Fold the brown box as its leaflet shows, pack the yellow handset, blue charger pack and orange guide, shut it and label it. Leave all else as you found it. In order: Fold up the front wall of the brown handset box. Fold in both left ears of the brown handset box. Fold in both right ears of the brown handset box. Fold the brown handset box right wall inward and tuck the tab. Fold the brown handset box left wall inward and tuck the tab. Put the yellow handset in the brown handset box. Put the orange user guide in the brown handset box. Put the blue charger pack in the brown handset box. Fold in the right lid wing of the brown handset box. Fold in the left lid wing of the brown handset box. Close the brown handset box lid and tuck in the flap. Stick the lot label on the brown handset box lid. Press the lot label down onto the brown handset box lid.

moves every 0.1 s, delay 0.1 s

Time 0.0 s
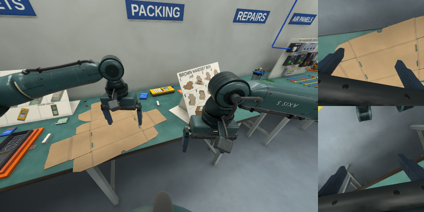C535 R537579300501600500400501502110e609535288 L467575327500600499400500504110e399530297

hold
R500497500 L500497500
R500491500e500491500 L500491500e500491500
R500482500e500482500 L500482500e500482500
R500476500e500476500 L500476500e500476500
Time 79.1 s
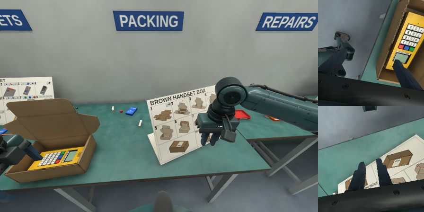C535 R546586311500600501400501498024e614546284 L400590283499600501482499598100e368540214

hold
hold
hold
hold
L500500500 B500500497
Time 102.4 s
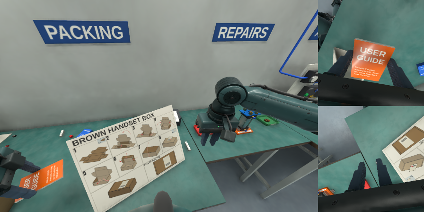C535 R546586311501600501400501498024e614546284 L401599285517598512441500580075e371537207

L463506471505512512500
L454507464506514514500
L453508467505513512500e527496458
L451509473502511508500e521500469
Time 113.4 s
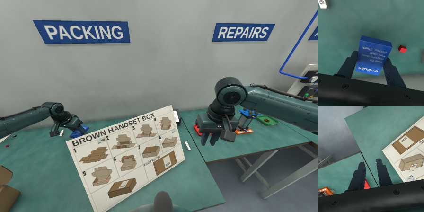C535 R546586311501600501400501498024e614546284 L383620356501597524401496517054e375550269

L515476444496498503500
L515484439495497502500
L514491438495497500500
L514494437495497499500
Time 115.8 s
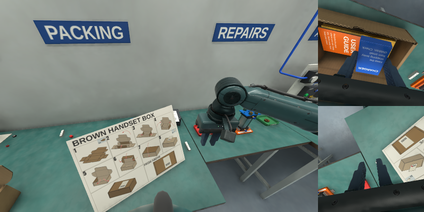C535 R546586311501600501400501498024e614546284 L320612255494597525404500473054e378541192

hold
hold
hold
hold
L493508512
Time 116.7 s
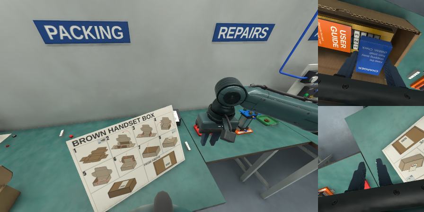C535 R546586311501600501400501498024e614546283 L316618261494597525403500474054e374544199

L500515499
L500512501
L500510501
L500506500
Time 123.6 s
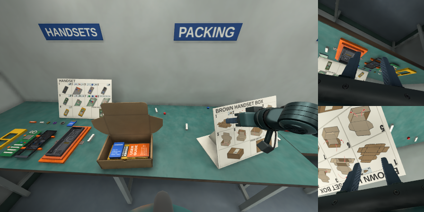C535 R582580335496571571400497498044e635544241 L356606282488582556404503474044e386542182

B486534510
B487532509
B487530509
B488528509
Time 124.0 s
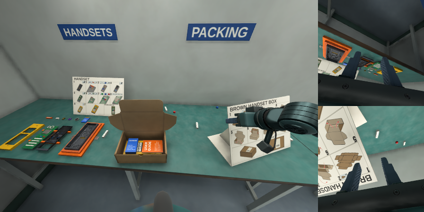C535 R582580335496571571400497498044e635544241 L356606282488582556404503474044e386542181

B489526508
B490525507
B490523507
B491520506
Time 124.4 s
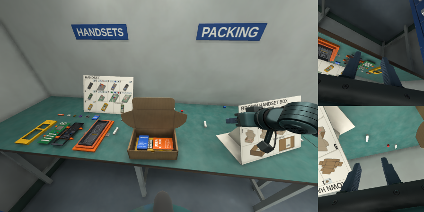C535 R582580335496571571400497498044e636544241 L356606282488582556404503474044e387542182

B492518506
B493516505
B494514504
B495511503
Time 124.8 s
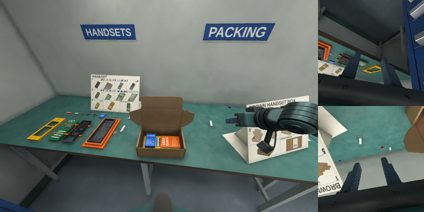C535 R582580335496571571400497498044e635544241 L356606282488582556404503474044e387542182

B497509503
B498506502
B498504501
hold
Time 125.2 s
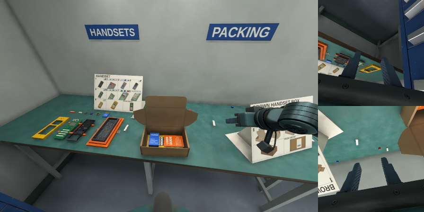C535 R582580335496571571400497498044e635544241 L356606282488582556404503474044e386542181

hold
hold
hold
hold
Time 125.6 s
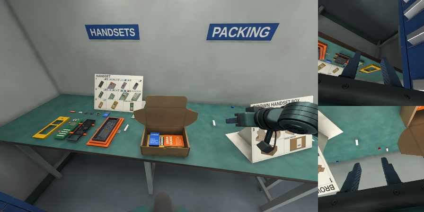C535 R582580335496571571400497498044e635544241 L356606282488582556404503474044e386542181

R487498515500487499500 L513491521500509500500
R473497530501474499500 L526481542500519500500
R466496538501467499500 L532477552500524501500e473502536
R467496536501467499500 L531477550500523501500e474505540
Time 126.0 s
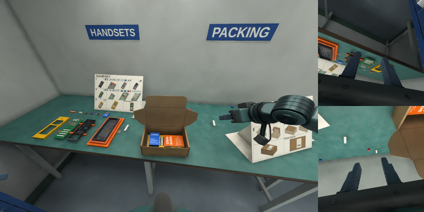C535 R575579343480571568403498475044e634545246 L363601293497582557400503491044e382542187

R468495534501467499500 L531476549500523500500e475504543
R469496533501467499500 L532477550500523500500e476501549
R472497529502466499500 L533478550500522500500e480502551
R477502523502464498500 L535480548500521501500
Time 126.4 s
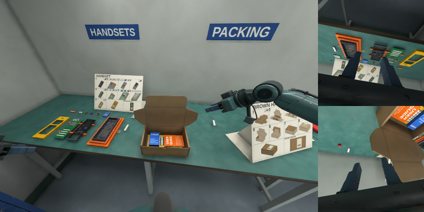C535 R562577357452571552426499433044e628549263 L377591313516582555403502524044e371542205

R485514517502463499500 L540483544501523501500
R493527513501463500500 L546488540501525500500
R502536506501463500500 L551493536501525500500
R507536499501466500500 L554498532501524500500
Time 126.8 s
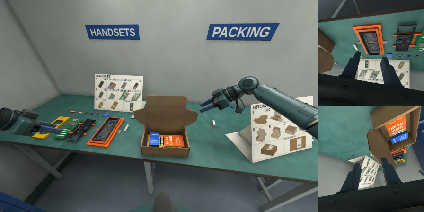C535 R557587364431571516477500403044e613556283 L397585333535582546420502560044e366542234

R506524497501478500500 L555500529500523501500
R503510498 L556499528501523501500
L556499528501523500500
L555501528501523500500e519497556
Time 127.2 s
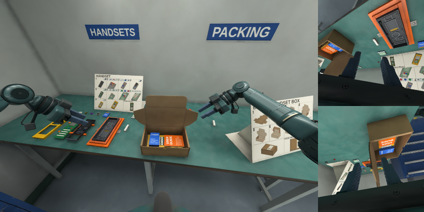C535 R558593363429570503497501400044e608558288 L418585344546582534441500581044e367541251

L555500529500523500500e525495558
L555500529501523500500
L555500528501523500500
L554500527501523500500
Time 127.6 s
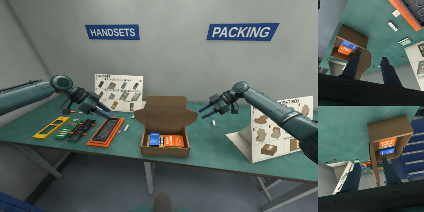C535 R558593363429571503496501400044e608558287 L441585356555582517471500596044e377540275

L554499528500523500500
Re500500500 L551500526500521501500e553499547
L533500516501513501500
L511500506501505500500
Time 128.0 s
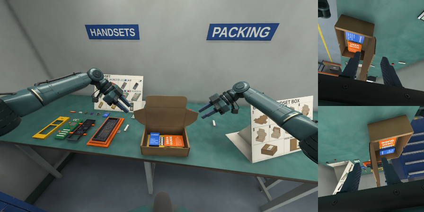C535 R558593363429571503496501400044e608558287 L463585366557582499503500600044e397541297

L499500501
L499500500
R499501500500500500478 L502501500500499500478
R492507500499500500500 L507509500499500500500
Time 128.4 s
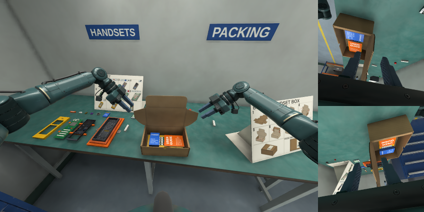C535 R558593363429571503496501400039e608558287 L464585367557582498504499600041e401541299

R484514500498501500500 L513518500
R479519500498501500500 L517523501498501500500
R480517499498501500478 L517522501498501500478
R488511499e497502502 L511514500
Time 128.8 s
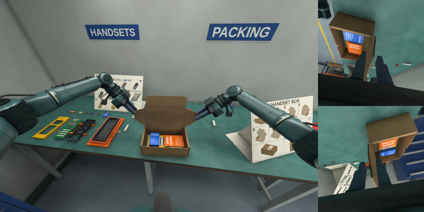C535 R551599363429571502495499400018e606561288 L469592367557582496505502600018e404544301

L504505500
hold
R500499499500502500500 L500500498500497501500
R499499495500514500500 L500500494500486501500e482493490
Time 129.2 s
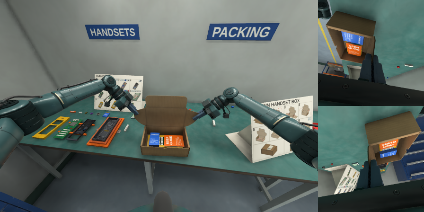C535 R550601363429571503494498400002e606561288 L471594367557582496504502600003e405546302

R499499489499527499500 L500500489500474501500e470488482
R497500485499533499500 L502500486500466501500
R496500485499535499500 L503500486500464501500
R494500487499534499500 L504500488500466501500
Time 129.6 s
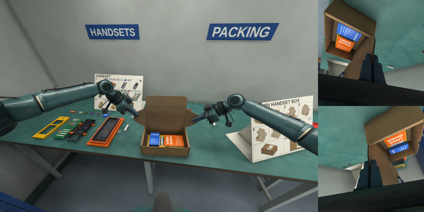C535 R548600359436571529458499409002e616561278 L472594363554582517467502594003e396542296

R493500488498531499500 L505500489500468501500
R492501489498530499500e503502494 L506500490499469501500
R490501490498531499500e495517500 L508500491499468501500e506493505
R489502492498533499500e487523509 L509500492499467501500e511499510
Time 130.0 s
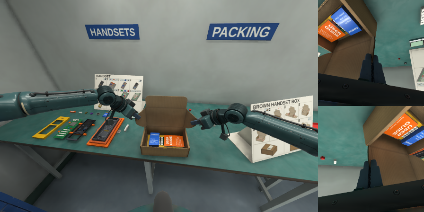C535 R545600354456571555422499438002e622559271 L474594358540583539429501570003e392535292

R487502494498534500500 L511499494500465500500
R486502496498535500500 L512499496500464500500
R485502498498535500500 L514499497500464500500
R486504497501532500500 L513501496503467499500
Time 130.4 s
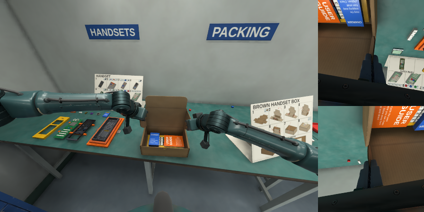C535 R540600351488571569401500483002e614568277 L479594355515583553404500527003e400534298

R489508494509524501500 L509505491511475498500e528504515
R493512490517515501500 L505509486519484498500e517507509
R496516488522507501500 L502513483523493498500
R499519488524502500500 L500516483525498499500
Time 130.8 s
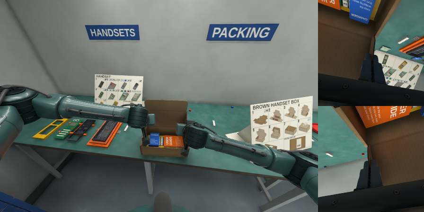C535 R536602348511557581401499514002e602577284 L483597350497571570400501495003e411536305

R501520490524499499500 L499518484525501500500
R502520492523497498500e506515481 L499518486524503500500
R504520494521494496500e508508484 L499518488522504501500
R505517495516493495500 L499514491517503501500
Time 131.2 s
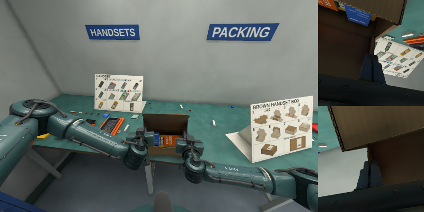C535 R536609344509523597401496510002e603586276 L482604344500541591400504498002e414548306

R504511498507495496500 L500508496509502501500
R502506500500499499500 L501502500502501501514
L501500501
hold
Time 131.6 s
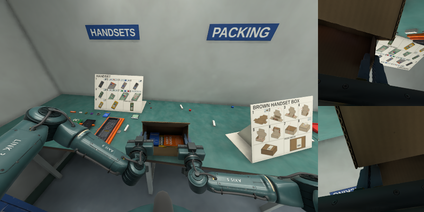C535 R536611343504511599400500504002e605587272 L482607342502529596400503501012e417554306

hold
L501498496
L502494483e504498502
L507489472495500500500
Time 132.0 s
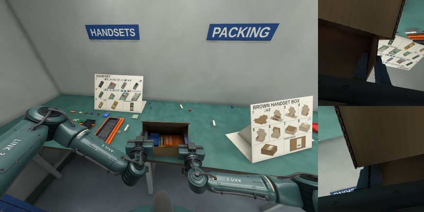C535 R536611343504511599400500504002e605587272 L482606341502529596400503501016e417554306

L520482467484502502500
L529475469474505506517
L528468476469510511500
L522463484468514516540
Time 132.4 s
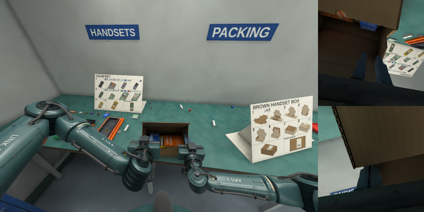C535 R536611343503511599400499504002e605587272 L491596327505558582400496509029e420546308

L515457491469519521540
L511454496469525523538
L509457503472532523500
L510464510477539522500
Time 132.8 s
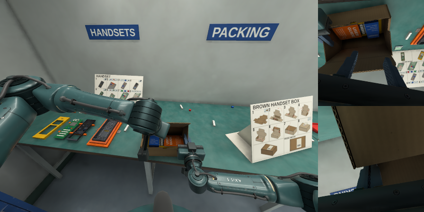C535 R536611343504511599400499504002e605587272 L496577325504587549415477548065e420528307

L510473517481544520500
L509480522483546518500
L508490527485547516500
L508499532487548513500
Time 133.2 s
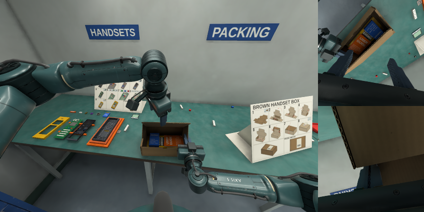C535 R536611343504511599400499504002e605587272 L501568334502597523469479593076e426524308

L506512539491535508500
L504521544494520505500
L502518532498508502500
L501508514500503501500
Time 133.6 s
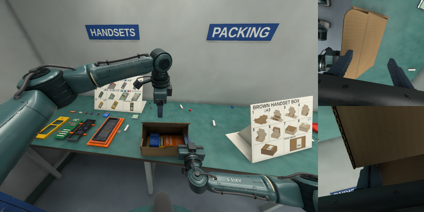C535 R536611343504511599400499504002e605587272 L503574349501599511505489599076e435529310

R502504500
hold
L500501500
L499505491500499500500
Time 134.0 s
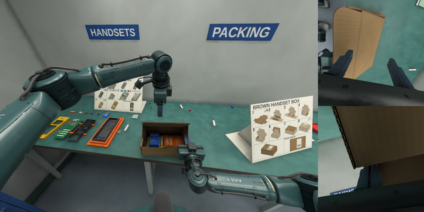C535 R536611343504511599400499504002e605587272 L503574350501599512505488599076e435529310

L498512481500498500500
L498518478
L499522480
L499526485e493509500
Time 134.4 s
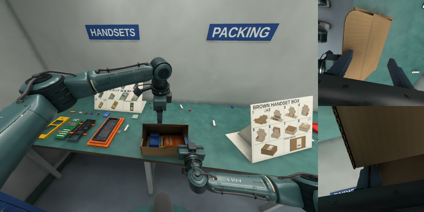C535 R536611343503510599400499503002e605587272 L502581342501599512503488599075e431533310

L500530490
L500532498
L500532505501500500500
L500531512503500500500
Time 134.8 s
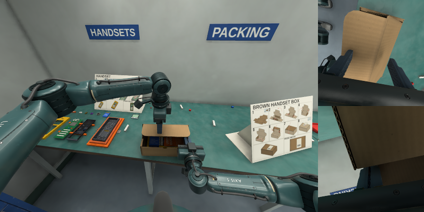C535 R536611343503510599400499504002e605587272 L502591339500599511504489599076e430536311

L500530514504500500500
L500520511
L500510505502500500500
hold
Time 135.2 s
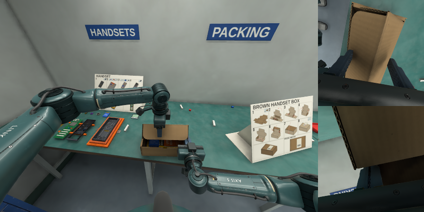C535 R536612343503511599400500503002e605587272 L502600343501599514504486599076e430542311

L500502502501500500470
hold
hold
hold
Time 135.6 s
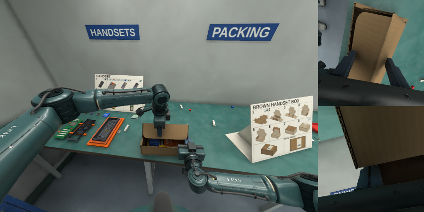C535 R537611343504511599400500504002e605587272 L502600343501599515504485599061e430542311

hold
hold
R501502501498500500513
L500501499500499501497
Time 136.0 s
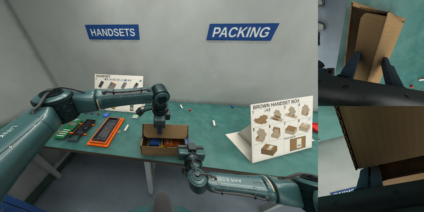C535 R537612343504511599400500504004e605587272 L502600343501599516504484599048e430542311

hold
L500501499499500500500
R500500499
R499498490
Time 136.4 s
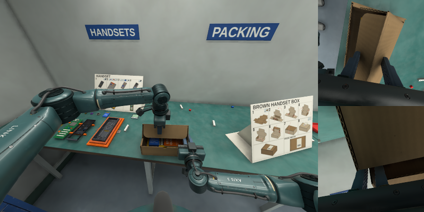C535 R537612343504512599400500504015e605587272 L502600343501599516504484599047e430542311

R499497479
R500496473
R502495473
R513493480e514493490
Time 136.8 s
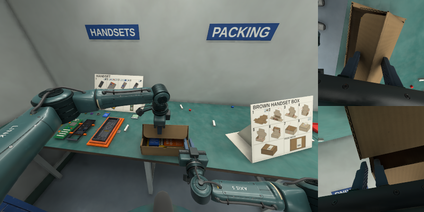C535 R537611334504513599400500504015e607588269 L502600343501599516504484599047e430542311

R526490488e523483488
R534489494e528477484
R533489495e527476481
R522492497e517483487
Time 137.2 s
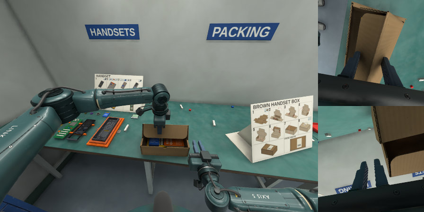C535 R549606329504513599400500504015e618580262 L502600343501599516504484599047e430542311

R508497499501500500500
R501500500
hold
L500502499501500500500
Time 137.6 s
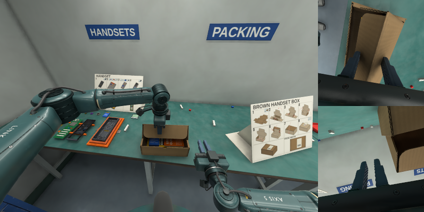C535 R551605329504512599400500504015e620578260 L502600343501599516504484599046e430542311

L500507498507500500500
L500513497513500500500
L499516496516501500500
L499518495517501499500e495502499
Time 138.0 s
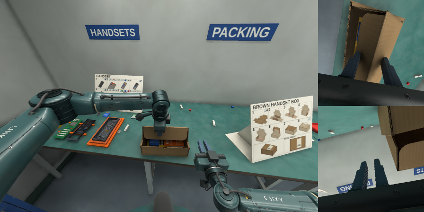C535 R551605329504512599400500504015e620578261 L502603342501596528504472596045e429542311

Re501501500 L499518495517500499500e497504499
L499515497514500499500
L500509499507500500500
L500504501502500500500
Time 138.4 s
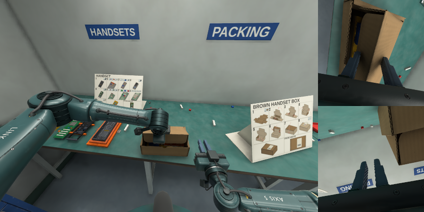C535 R551605329504512599400500504015e620578261 L502608339502588548504452588046e427543310

hold
hold
L500500500
hold
hold
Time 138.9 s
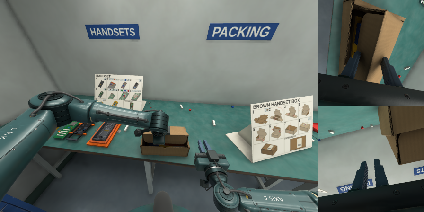C535 R551605329504512599400500504015e620578261 L502608339502588548504452587046e427544310

hold
hold
L500505500504500500500
L500509500508500499500
L500511500510500499500
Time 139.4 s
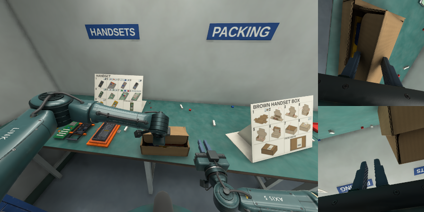C535 R551605329504512599400500504015e620578261 L502609339502586551504448586046e427544310

L500511500508500500503
L500507498494500501500
L499501497478499501504
L499498496469499501500
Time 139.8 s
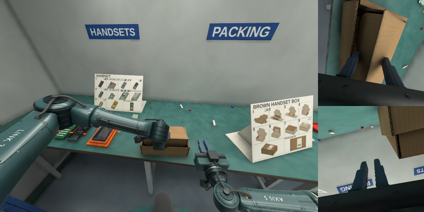C535 R551605329504512599400500504015e620578261 L502612338502589546504454588054e427546310

L499499495468500501512
L500501492471500501500
L500502491476500500515
L500506489484500500500
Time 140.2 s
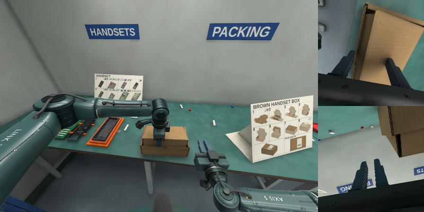C535 R551605329504512599400500504015e620578261 L502611335500600508504492600075e429546310

L500510490491500500505
L500514491
L499515494
L499516496e502505500
